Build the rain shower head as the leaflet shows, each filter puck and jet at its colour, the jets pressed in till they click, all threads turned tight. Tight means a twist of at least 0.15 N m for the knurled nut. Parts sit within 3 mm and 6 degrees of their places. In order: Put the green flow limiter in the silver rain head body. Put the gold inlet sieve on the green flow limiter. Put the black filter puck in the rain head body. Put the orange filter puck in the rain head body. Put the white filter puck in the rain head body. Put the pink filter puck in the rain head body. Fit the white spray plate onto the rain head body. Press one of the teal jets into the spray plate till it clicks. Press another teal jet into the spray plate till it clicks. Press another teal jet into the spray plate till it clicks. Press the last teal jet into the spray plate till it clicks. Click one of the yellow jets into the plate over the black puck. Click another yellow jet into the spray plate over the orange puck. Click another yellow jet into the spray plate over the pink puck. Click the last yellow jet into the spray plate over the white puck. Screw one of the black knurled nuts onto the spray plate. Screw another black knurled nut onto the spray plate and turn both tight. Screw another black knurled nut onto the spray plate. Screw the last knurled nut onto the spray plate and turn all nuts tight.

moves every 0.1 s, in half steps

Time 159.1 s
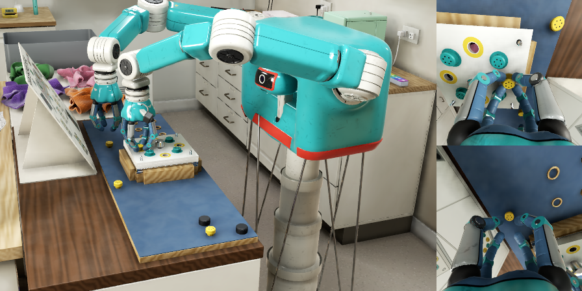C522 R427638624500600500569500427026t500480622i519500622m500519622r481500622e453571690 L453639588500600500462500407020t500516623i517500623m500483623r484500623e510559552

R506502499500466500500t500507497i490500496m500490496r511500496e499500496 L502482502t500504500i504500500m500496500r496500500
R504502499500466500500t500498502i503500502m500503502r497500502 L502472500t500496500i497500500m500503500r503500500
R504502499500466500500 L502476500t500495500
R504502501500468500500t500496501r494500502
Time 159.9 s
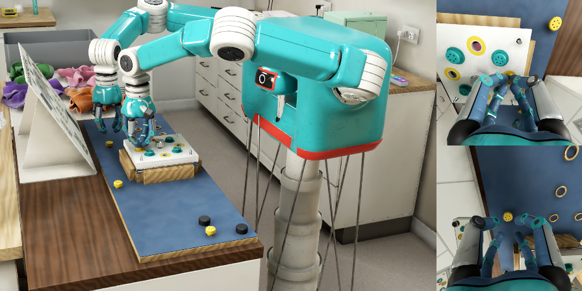C522 R428639623500600500588500453030t500478623i521500623m500522623r478500623e453572691 L453637589500600500462500407005t500509622i510500621m500490621r491500621e511558552

L502518500t500497498i495500498m500505498r504500498
L500514502t500499500i496500499m500502500r502500500
L503506504t500501501i500500501m500499501r500500501
L503496504t500504501i504500502m500495502r495500502
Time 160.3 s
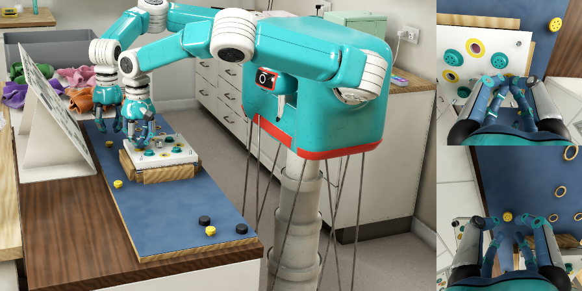C522 R428639623500600500588500453030t500478623i522500623m500522623r478500623e453572690 L453638588499600499463499407003t500508622i508500620m500492620r493500620e511558552

L503482504t500506502i506500503m500493503r493500503
L502472498t500507502i508500503m500492503r491500503
L492472473500494500500t500512501i514500502m500487502r486500502
L482480446500488500500t500510500
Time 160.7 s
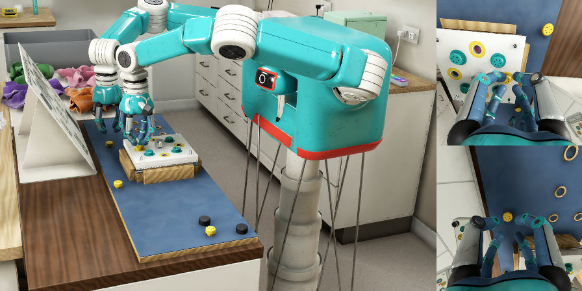C522 R428639624500600500588500453030t500478623i522500623m500522623r478500623e453572690 L452634586500600499464499407020t500517623i516500623m500483623r484500623e511557551

L473490423500486500500i508500500
L469500413500486500500t500501500i501500500m500499500r499500500
L472516419500486500500t500499500
L476530429500486500500i499500500
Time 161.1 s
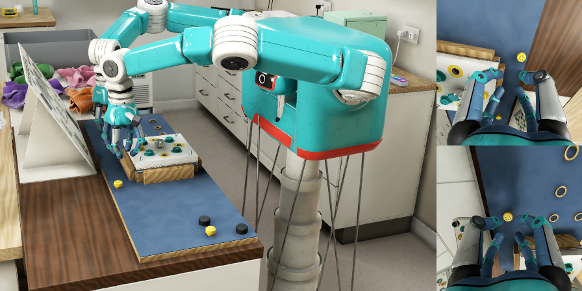C522 R428639623500600500588500453030t500478623i522500623m500522623r478500623e453572690 L446635569500600500474500403031t500522623i522500623m500478623r478500623e512561544

L482532448500486500500
L489526463500486500500
L495512482
L499502496
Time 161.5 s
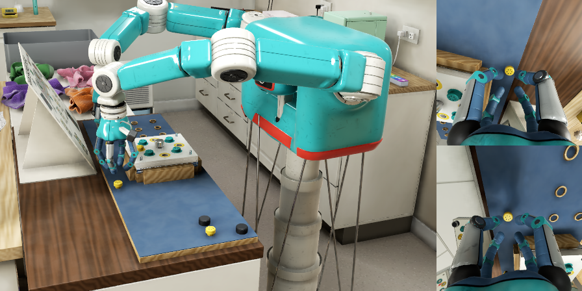C522 R428639623500600500588500453030t500478623i522500623m500522623r478500623e453572690 L443641560500600500482500402030t500522623i522500623m500478623r478500623e511566542

hold
hold
R502524502
R502550502
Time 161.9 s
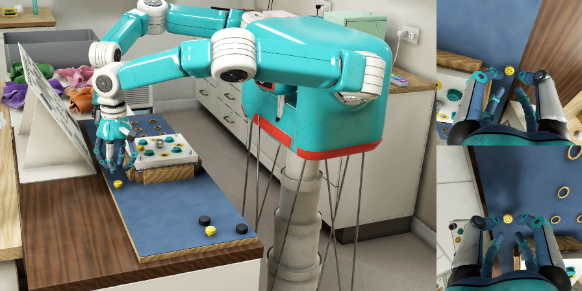C522 R428641624500600500588500453030t500478623i522500623m500522623r478500623e452573690 L443641560500600500482500402030t500522623i522500623m500478623r478500623e511566542

R502550500
R502532500t500504500i495500500m500496500r504500500
R502516500t500505500m500495500r505500500 L502496500
R502508502t500505500i494500500m500495500r505500500e502500498
